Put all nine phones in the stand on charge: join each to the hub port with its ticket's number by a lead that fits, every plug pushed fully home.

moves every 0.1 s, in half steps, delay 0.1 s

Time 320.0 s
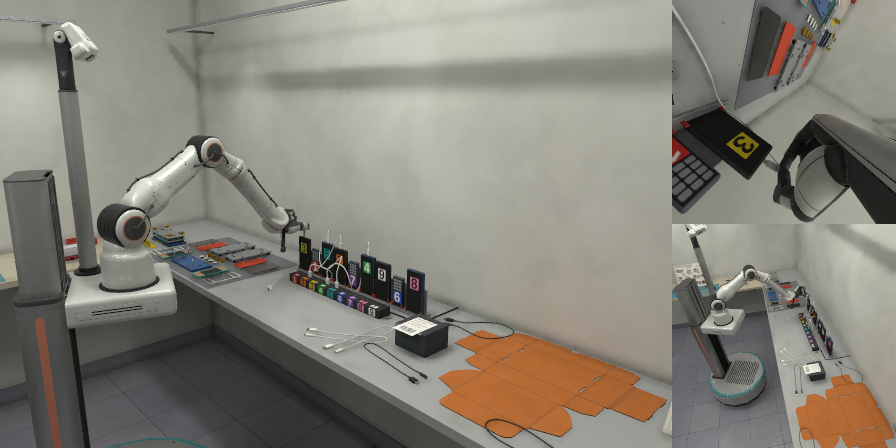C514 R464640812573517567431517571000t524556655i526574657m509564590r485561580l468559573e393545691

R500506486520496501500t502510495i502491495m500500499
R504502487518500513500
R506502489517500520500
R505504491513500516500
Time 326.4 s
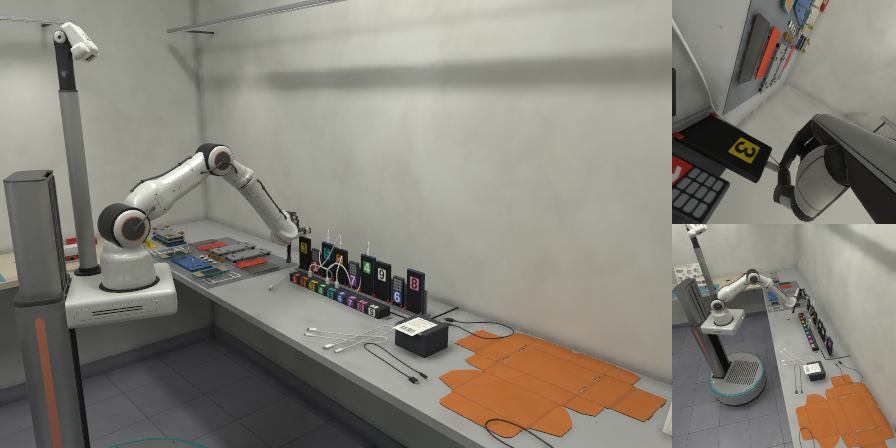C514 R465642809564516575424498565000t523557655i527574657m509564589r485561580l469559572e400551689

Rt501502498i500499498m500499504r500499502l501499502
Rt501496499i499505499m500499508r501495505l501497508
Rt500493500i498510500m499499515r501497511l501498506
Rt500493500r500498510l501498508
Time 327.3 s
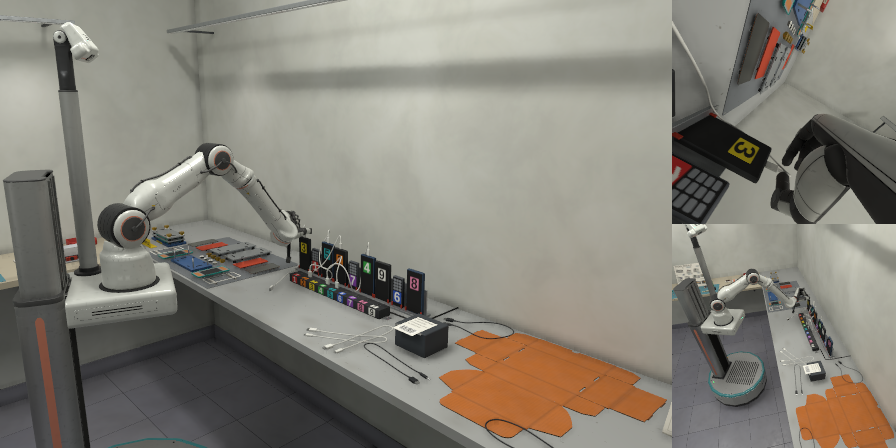C514 R465641809564516575424498565003t524549654i525585657m509561605r486557593l469555584e400551689

R497494492l501500500
R492492489
R487488484
R478476473
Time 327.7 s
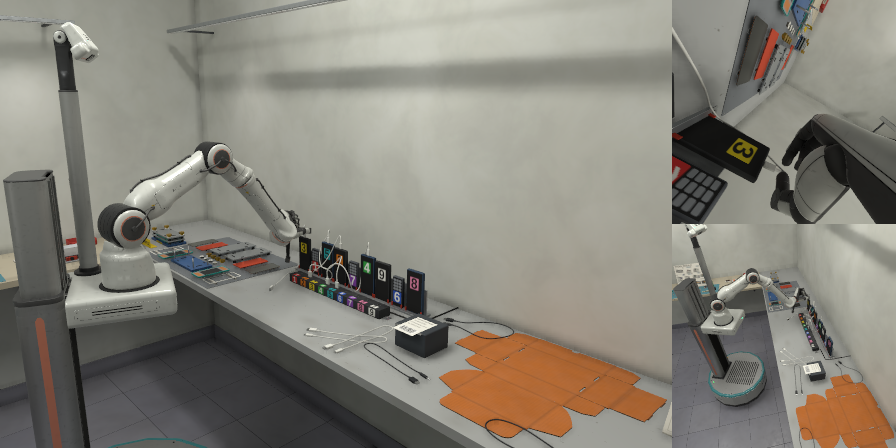C514 R464641807564516575424498565003t524549654i525585657m509561605r486557594l470555585e399549688

R469464460497500505500
R465468455487502518500
R467482457477502534500
R472502464470502543500i500500499
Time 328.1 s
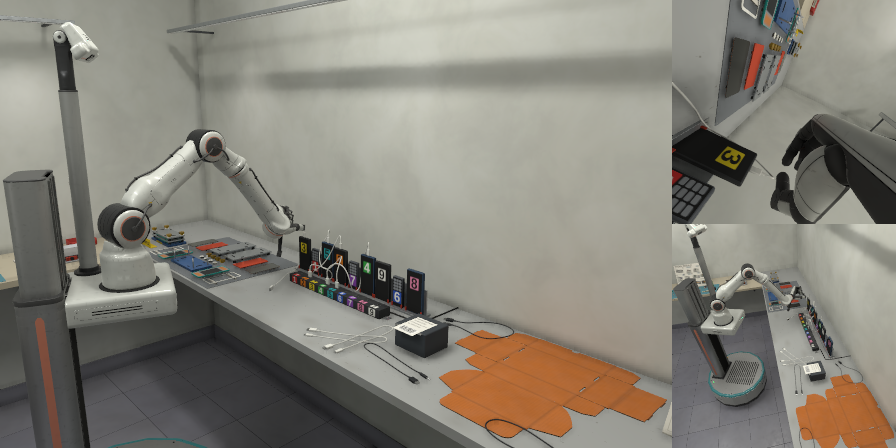C514 R457636799562526573425496566003t524549654i525585657m509561605r486557594l470555585e395539683

R477516467467504546500i501500499
R477526467466506544500m499500500
R476528465466506540500
R476532463465506536500i499500500m500501500
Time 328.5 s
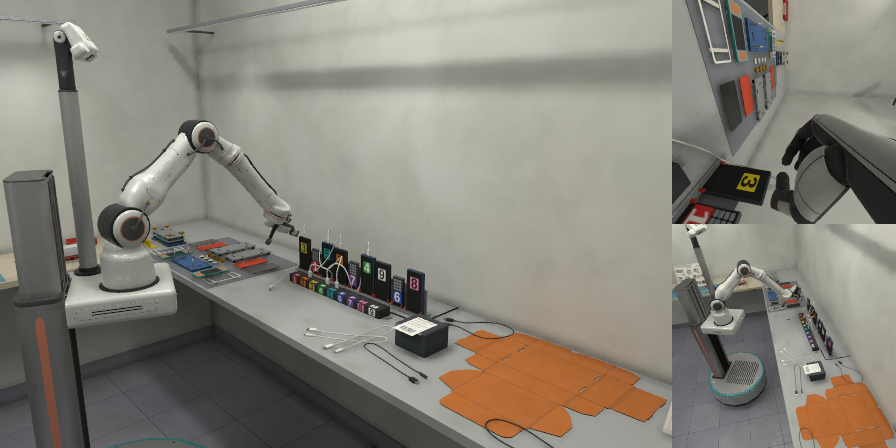C514 R451642792550561561429488570003t524549654i526585656m508562606r486557594l470555585e391531678

R476534463465506534500m501500500
R472536466467506532500
R473536468466504528500
R472538466463500524500
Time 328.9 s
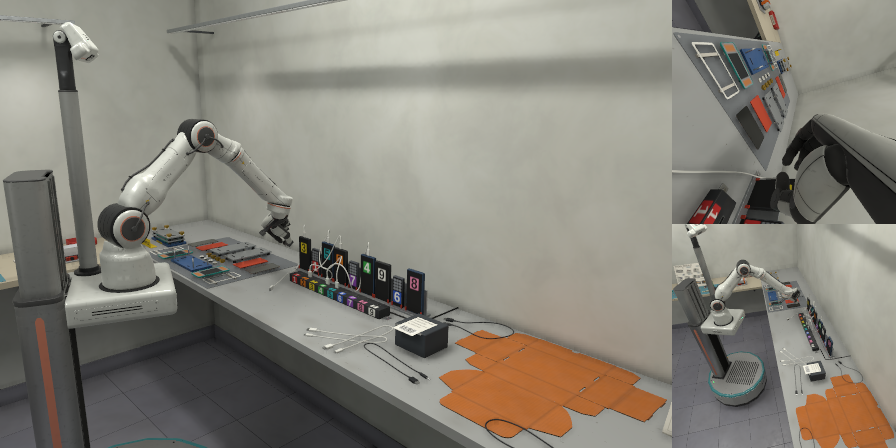C514 R444651783535584541435490575003t524549654i525585656m509562605r486557594l470555585e391531678

R472538466461498520500
R471538468458496517500
R469538470455494513500
R469536470450490506500
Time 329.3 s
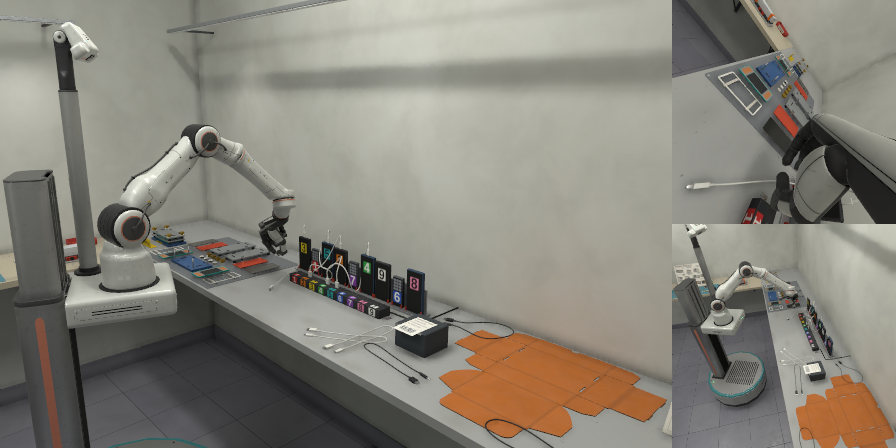C514 R438661775521597515434503575003t524549654i525585656m509562605r486557594l470555585e392535682

R471534472449488500500
R474530478455490497500
R479524483463490494500
R484514488473492494500
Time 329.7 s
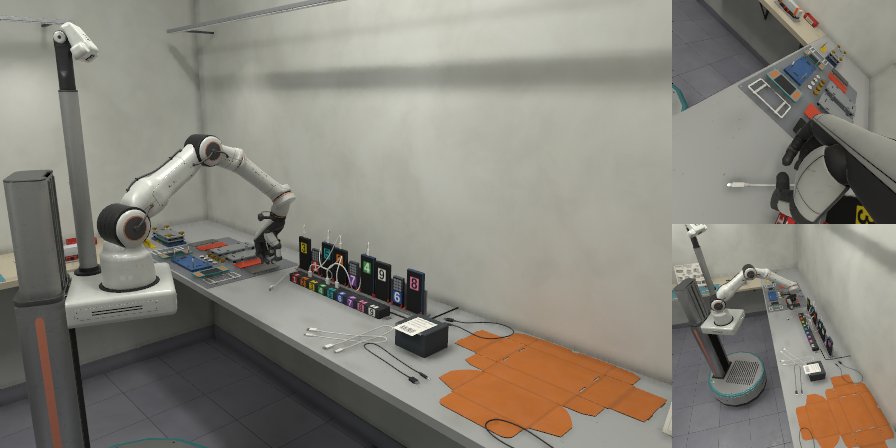C514 R433668768521596482428527564003t524549654i525585656m509562605r486557594l470555585e391543691

R489506492483494495500
R493502495491496497500
R497500496496498499500
hold
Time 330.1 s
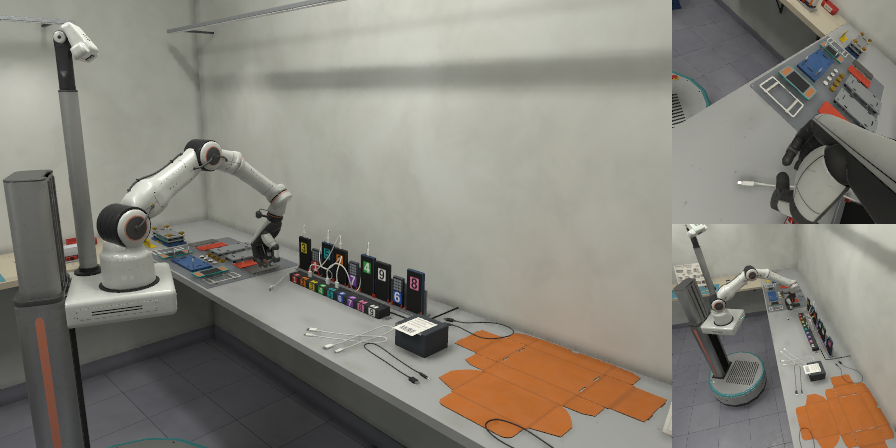C514 R431670767525593472427537557003t524549654i525585656m509562605r486557594l470555585e390548695

hold
hold
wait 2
R497482496
R497468492
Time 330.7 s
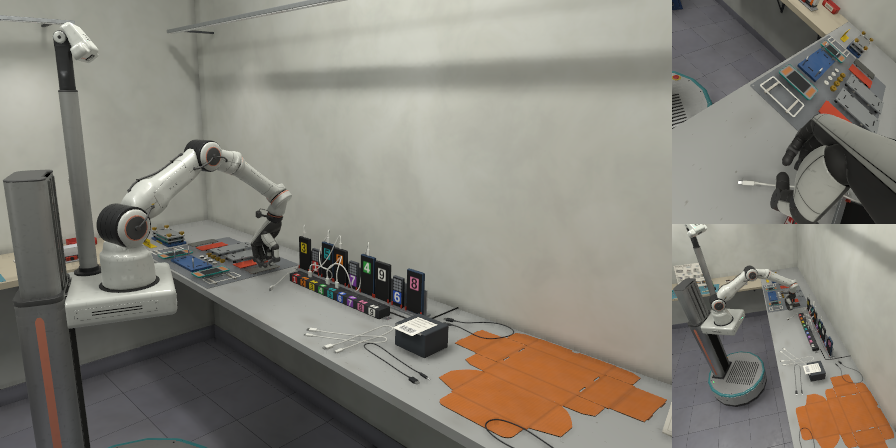C514 R431670767525593472427537557003t524549654i525585656m509562605r486557594l470555585e390548696

R491462481497494509500
R482472462495486519500
R475486443492480528500
R471498430491478534500
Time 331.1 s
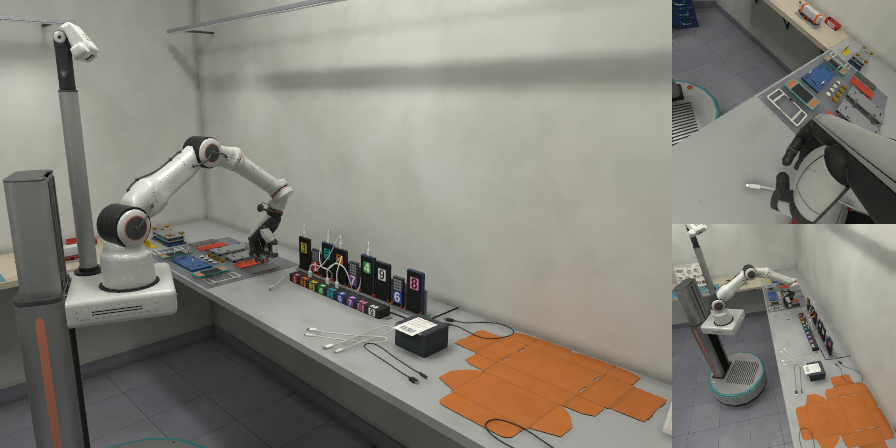C514 R428663761519594472420532551003t524549654i525585656m509562605r486557594l470555585e390545693

R468506428491476536500
R471508432493474535500
R475506445495476531500
R481504456496482527500
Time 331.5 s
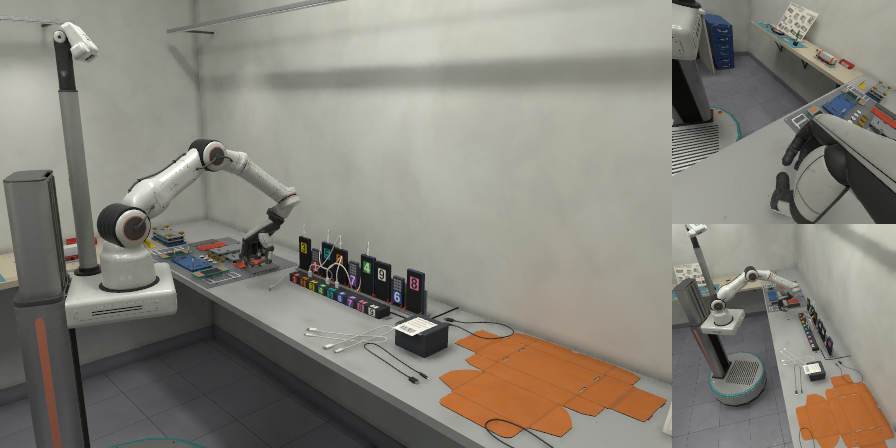C514 R421664747502595470406512533003t524549654i525585656m509562605r486557594l470555585e394548692

R487502470497488519500
R491502479498490512500
R494500489
hold
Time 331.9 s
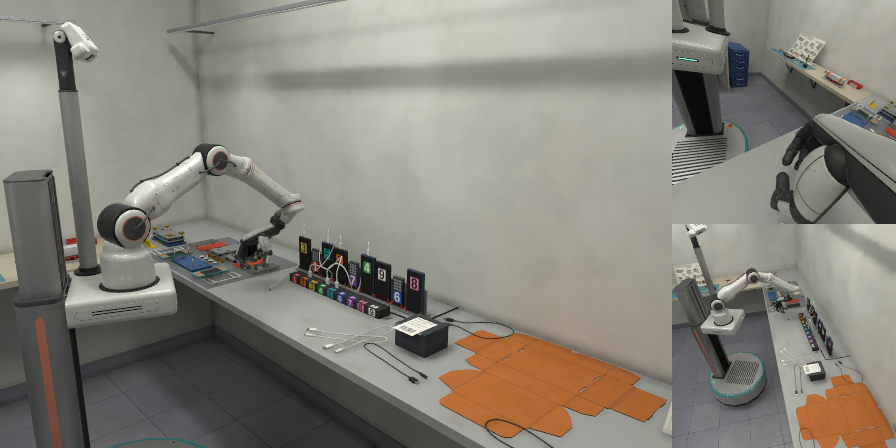C514 R418664742493595469403501524003t524549654i525585656m509562605r486557594l470555585e397551692

hold
hold
B504502500
B515507500
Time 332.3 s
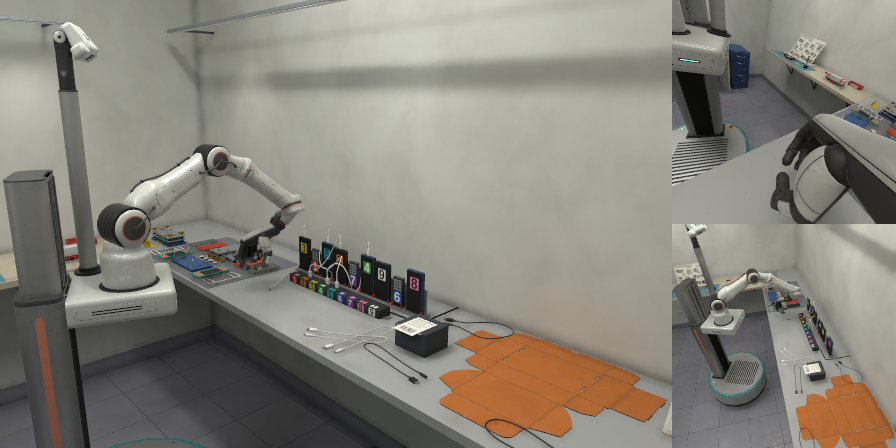C514 R418665742493595468403501524003t524549654i525585656m509562605r486557594l470555585e397552692

B529513500
B540518500
B543520500
B538518500
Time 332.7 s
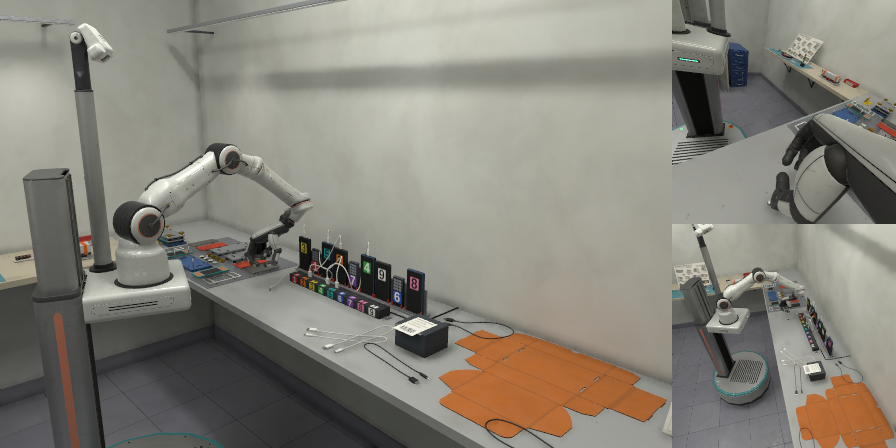C514 R428665752493595469403501524003t524549654i525585656m509562605r486557594l470555585e405552700

B525511500
hold
hold
hold
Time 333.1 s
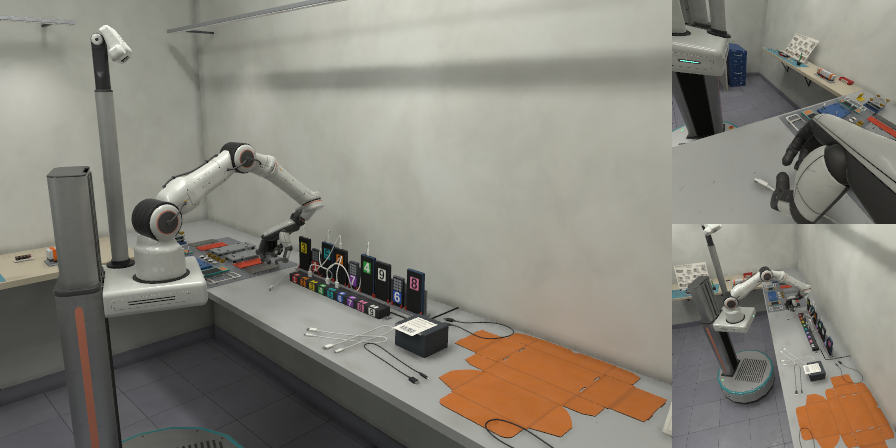C514 R435665759492594468403500524003t524549654i525585656m509562605r486557594l470555585e415552709

hold
hold
hold
hold
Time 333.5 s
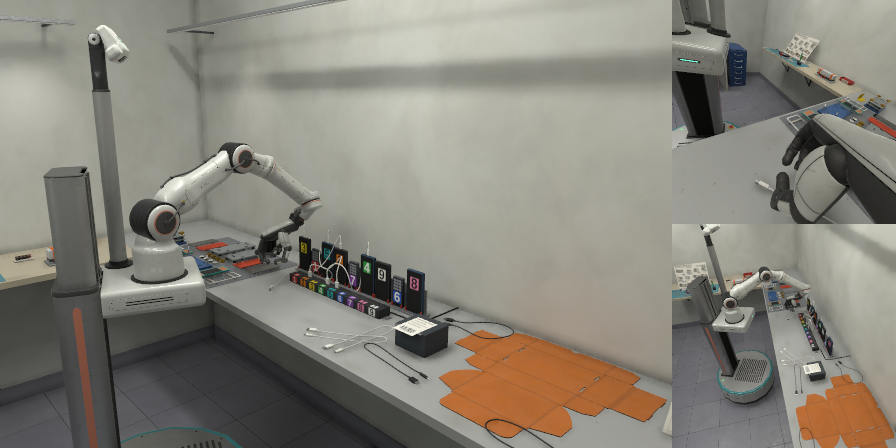C514 R435665759493595468403501524003t524549654i525585656m509562605r486557594l470555585e414552709

R500496498
R500484498
R498476498
R498490498
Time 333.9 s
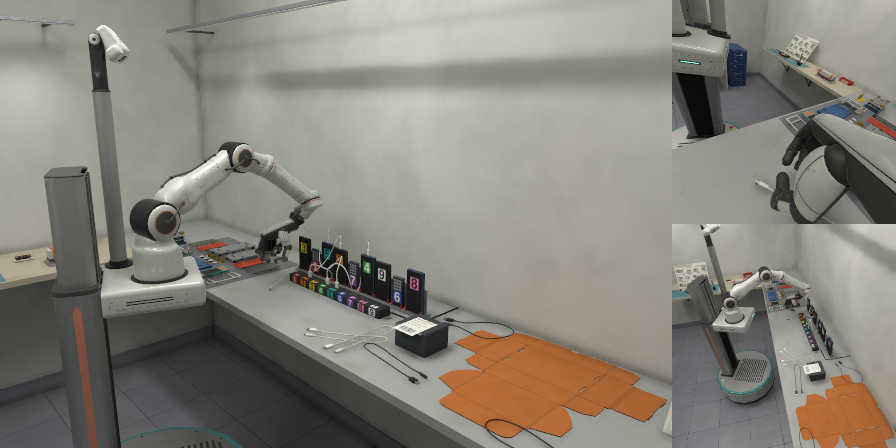C514 R435663759493595468403501524003t524549654i525585656m509562605r486557594l470555585e414551709

R499520496
R500552498
R500572498500500502500
R500570498
